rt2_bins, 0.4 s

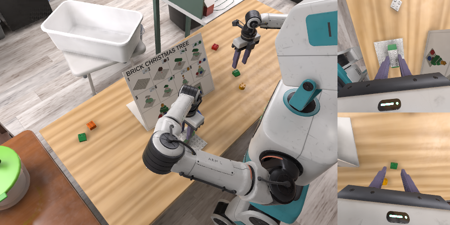R 350 -434 81, 0 0 -100, -49 -87 0, 54. L 389 74 77, 0 0 -100, 97 -22 0, 31. Base. Camera 168 575 1001, 30 -49 -82, -86 -51 0

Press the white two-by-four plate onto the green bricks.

0 128 128 128 128 128 128 148 128 128 130 128 128 128 148 128 128 128
